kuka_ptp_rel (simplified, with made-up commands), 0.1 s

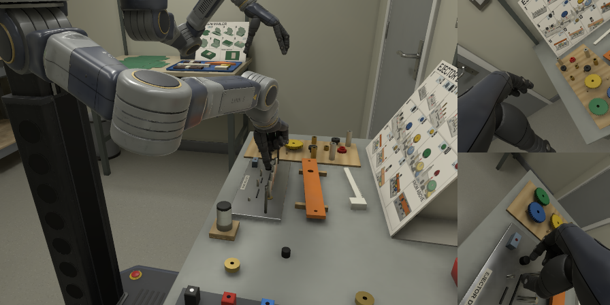R joints 22 76 -99 88 85 -44 -29, 449 61 45, 14 0 -99, -1 100 0, 13, tips 15 27 124, 15 66 126, 7 43 72, -10 40 66, -22 40 59. L joints 87 77 -51 117 79 -97 20, 392 363 272, 0 0 -100, -100 0 0, 96, tips 15 12 123, 21 -106 124, 4 -106 125, -13 -107 122, -28 -104 102. Torso joints 566. Base. Camera 545 -718 426, -22 88 -42, 97 24 -2

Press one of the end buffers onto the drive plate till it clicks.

R: PTP_REL {A1 0.13, A2 -0.23, A3 -0.10, A4 -0.08, A5 -0.08, A6 0.08, A7 -0.23}
R: GRIP(13.0)
